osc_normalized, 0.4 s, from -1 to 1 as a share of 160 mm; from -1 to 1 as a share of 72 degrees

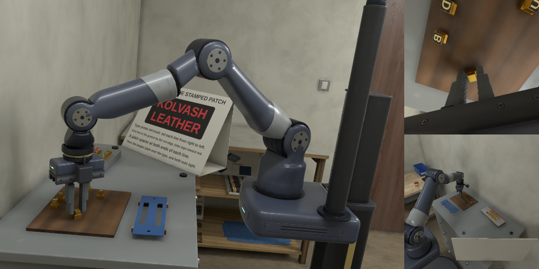R 614 273 984, 0 0 -100, -77 -64 0, 18. Base. Camera 377 1059 1379, -5 -97 -23, -99 2 11

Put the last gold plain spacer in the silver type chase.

[0.000, -0.004, -0.009, -0.002, -0.002, 0.000, 0.86, 0.000, 0.000, 0.000]
